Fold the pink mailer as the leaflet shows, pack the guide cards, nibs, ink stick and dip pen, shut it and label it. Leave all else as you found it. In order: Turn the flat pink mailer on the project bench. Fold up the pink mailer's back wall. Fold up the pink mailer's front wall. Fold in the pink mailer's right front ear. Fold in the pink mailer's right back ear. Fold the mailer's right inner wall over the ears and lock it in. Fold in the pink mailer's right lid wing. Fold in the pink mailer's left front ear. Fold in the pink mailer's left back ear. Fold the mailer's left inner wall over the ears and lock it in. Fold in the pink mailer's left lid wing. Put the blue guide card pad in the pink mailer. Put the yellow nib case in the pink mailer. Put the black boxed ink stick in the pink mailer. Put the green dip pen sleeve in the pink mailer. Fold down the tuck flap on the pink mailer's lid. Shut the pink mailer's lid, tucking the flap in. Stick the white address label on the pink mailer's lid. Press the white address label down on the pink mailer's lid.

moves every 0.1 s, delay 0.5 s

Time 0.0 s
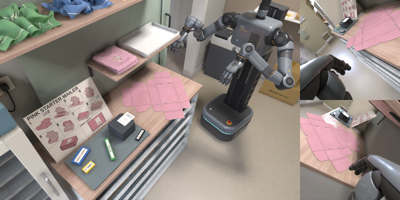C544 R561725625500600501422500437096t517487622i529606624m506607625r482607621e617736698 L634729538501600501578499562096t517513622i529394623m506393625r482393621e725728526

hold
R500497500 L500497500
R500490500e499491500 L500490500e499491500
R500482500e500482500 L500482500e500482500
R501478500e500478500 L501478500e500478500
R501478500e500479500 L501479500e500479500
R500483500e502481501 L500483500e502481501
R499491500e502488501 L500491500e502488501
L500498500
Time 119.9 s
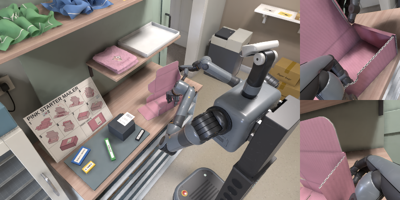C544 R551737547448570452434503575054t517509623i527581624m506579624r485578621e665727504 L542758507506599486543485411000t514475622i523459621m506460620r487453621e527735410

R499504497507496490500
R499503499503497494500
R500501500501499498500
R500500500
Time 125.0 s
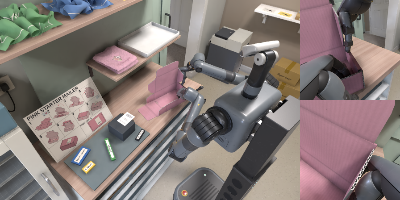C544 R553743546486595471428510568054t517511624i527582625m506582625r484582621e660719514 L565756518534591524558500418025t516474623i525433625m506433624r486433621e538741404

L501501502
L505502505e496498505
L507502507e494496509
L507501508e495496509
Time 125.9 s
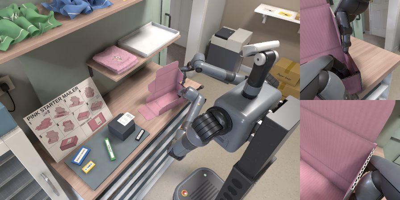C544 R553743546486595471428510568054t517511623i527582625m506582625r484582621e660719514 L567757520534591524558500418025t516474623i525433625m506433624r486433621e537740406

L503500502t500505500i501489501m500494500r499494500
L495499497t500507500i501485501m500492500r499492500
R501509499500500502500t500501500 L489490493499501501500i501484500
R501500500499500503500 L486474492495500507500i501494500m500497500
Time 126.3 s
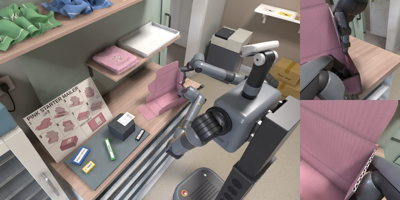C544 R552743546486595472427510568055t515511623i527582625m506582625r484582621e659719514 L566757521533591525559500419023t516474623i525435624m506433624r486433621e535739408

R510492506497502505500 L483463491493500510500i500502500
R528487517494506508500 L478465487493500508500i500505500
R542489512494508510500 L472475481496500505500e483493496
R542492487498508509500 L466486477500500500500e481497477
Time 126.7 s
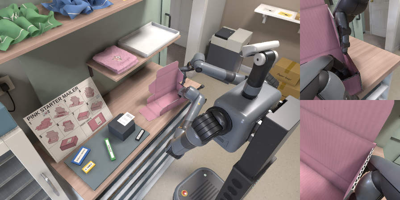C544 R553743547486595471428510568054t517511624i527582625m506582625r484582621e660719514 L567756520534591525558500419033t516478623i526427625m506428624r485428621e535739407

R537494466500508508500 L460494475502500497500
R533494458501507507500 L458497475503500496500
R526495465501506505500 L457498475503500495500
R513498483500503503500 L459498476503500495500
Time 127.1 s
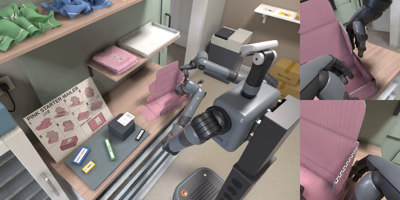C544 R558740550479592466430510571054t517512624i527582625m506582625r484582621e666719512 L558743515524596517558500419040t516481623i526423625m506425624r485425621e531736411

R502501496 L459498477503500496500
L458498478503500496500
L466498481502500497500
L484499490501500498500
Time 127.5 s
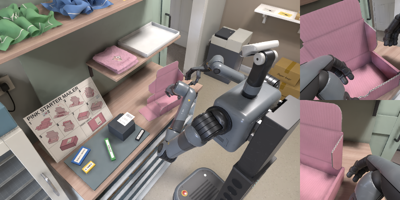C544 R575737540463587469438502578054t517512624i527582625m506582625r484582621e686722496 L542739505527595519558500419039t516481623i526425625m506425624r485425621e524736397

L497500497
hold
L500500501
hold
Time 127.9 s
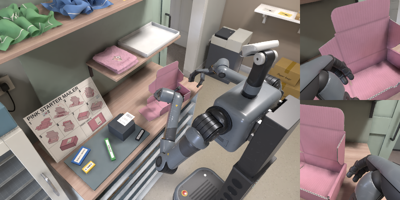C544 R578736536460586470440500580054t517512624i527582625m506582625r484582621e690722490 L524738494533591524558500419039t516481623i526425625m506425624r485425621e522734381

hold
L500500499
hold
hold
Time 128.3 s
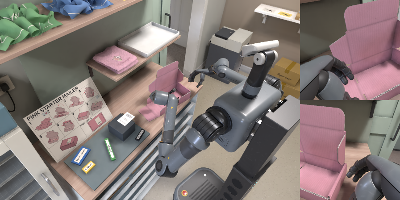C544 R578736535460586470440500580054t517512624i527582625m506582625r484582621e690722490 L520738491535590524558500419039t516481623i526425625m506425624r485425621e521734377

hold
R490501489505499494500t500502500i500498500m500498500r500498500 L499500497501500499500
R479501477510498489500t500505500i500495500m500495500r500495500 L498500495502499497500
R475500473512497487500m500495500 L497501494503499496500
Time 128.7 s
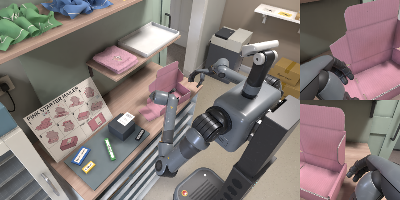C544 R578736535460587470440500580054t517512624i527582625m506582625r484582621e690722490 L520738491535590524558500419039t516481623i526425625m506425624r485425621e521733378

R475501473512497487500t500504500i500495500m500495500r500495500 L497501495503500496500
R475501474512497487500t500504500i500495500m500495500r500495500 L498501495503500496500
R476502474512497487500t500504500i500495500m500495500r500495500 L498501495503499496500
R477507475511497487500t500504500i500495500m500495500r500495500 L498501495503499496500
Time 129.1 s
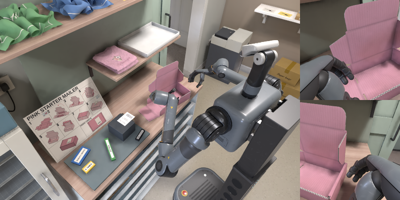C544 R577737534463589472439500580053t517512624i527582625m506582625r484582621e689722492 L520737491535590525558500419039t516481623i526425625m506425624r485425621e522734377

R479514477510498489500t500504500i500495500m500495500r500495500 L498501495503500496500
R487526487506499494500t500504500i499495500m500495500r500495500 L497501495503500496500
R496534496501499498500t500504500i499495500m500495500r500495500 L498500495503500496500
R501525500t500505500i499495500m500495500r500495500 L499500495503499496500
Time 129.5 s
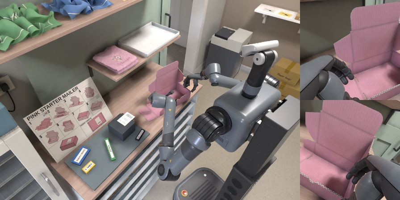C544 R567737523482598489436498577042t517517624i526575625m506576625r485576621e676723502 L519738489540587529559500419039t516481623i526425625m506425624r485425621e524734373

Rt500505500i499494500m500495500r500495500 L499501496503499496500
R500502500t500505500i499494500m500495500r500495500 L498502495502500496500
Rt500505500i499494500m500495500r500495500 L497501495502500496500
Rt500505500i499494500m500495500r500495500 L497501495503499496500
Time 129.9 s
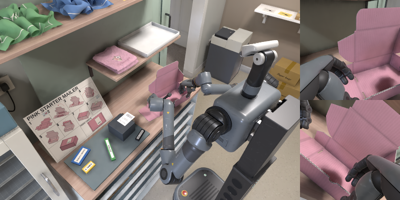C544 R559744514498600503434496575031t517522624i526569625m506569625r485569621e662725507 L518738486545583534559500420039t516481623i526425625m506425624r485425621e527735369

Rt500505500i499494500m500495500r500495500 L499501496503499496500
R501501500t500505500i499494500m500495500r500495500 L505501501503500496500
Rt500506500i500498500m500494500r500495500 L509502506503500496500
Rt500506500i500500499m500494500r500495500 L511503509503499496500
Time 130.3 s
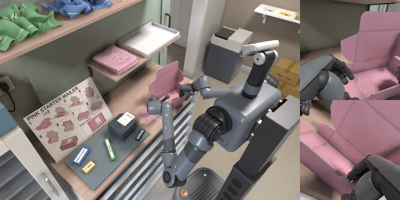C544 R559750514498600502433497575019t517527624i525562625m506563625r486563621e664726505 L518738485550578537560500420039t516481623i526425625m506425624r485425621e530735366

R501501501t500506500r500496500 L512503510503499496500
R508501507t500502499i500497499m500499499r500496500 L512502509504499496500
R515501515500499500500t501512495i499491497m500496497r500495500e518490503 L513502509504499495500
R518501519t502523490i499485495m500493496r500496498e522487503 L513502510504499495500
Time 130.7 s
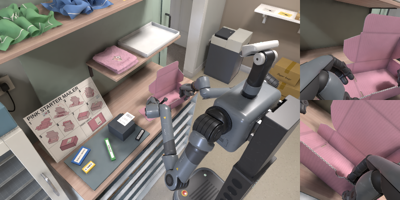C544 R559751514498600502433497575007t517533624i524556625m506557625r487557621e664726505 L518738484554573541561500420039t516481623i526425625m506425624r485425621e533735363

R519500520t504531485i499483493m500491495r500494497 L512503510503499496500
R518500520500499500500r500494497 L512503509503499496500
R517500518r500495498 L512502509503499496500
R518500518 L512502509504500495500
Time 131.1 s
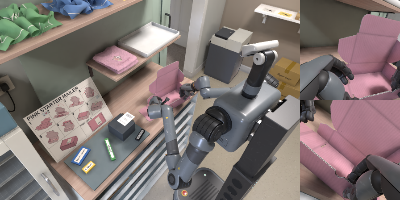C544 R560751515498600502433497574000t517537624i524555625m506553625r487552621e666726505 L523739488558567546562500421039t516481623i526425625m506425624r485425621e537738365

R518500519501500500500 L512503509504500495500
R518500519501499500500 L512503509503499496500
R518501518500499500500 L511503509503499496500
R517501518 L510505508504499495500
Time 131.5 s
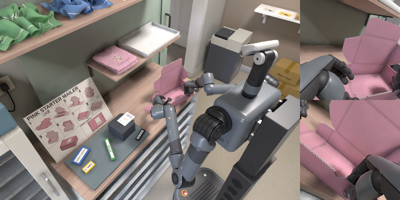C544 R568751524498600502432497573000t517539623i524552624m506552624r487551621e675720506 L528740492562561550563500422039t516481623i526425625m506425624r485425621e541740367

R517501519 L509508507505499494500
R518501519500499500500 L508511506505500494500
R517501518 L506514505505500494500
R511503511 L503515503505499493500
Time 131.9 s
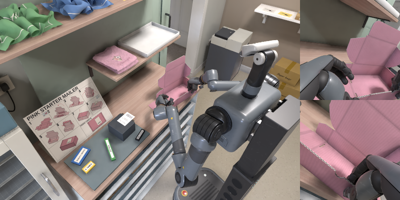C544 R575751532498600503431496572000t517539623i524552625m506552624r487551621e684715505 L534741497565554554563500423039t516481623i526425625m506425624r485425621e545741370

R504505504 L501515501505500493500
Re500498502 L500510500
R501505501 L500503500501500499500
L500500501
